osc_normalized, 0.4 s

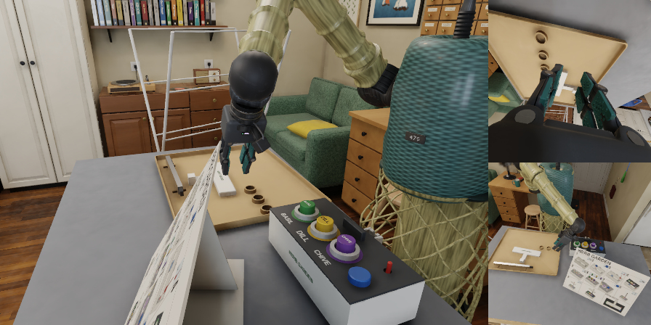R 787 -115 1027, -13 -45 -89, 93 -37 5, 35. Base. Camera 1183 454 1317, -55 -74 -39, -80 59 0

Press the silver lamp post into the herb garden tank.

[0.042, -0.590, -0.135, -0.193, 0.093, 0.058, 0.45, 0.000, 0.000, 0.000]
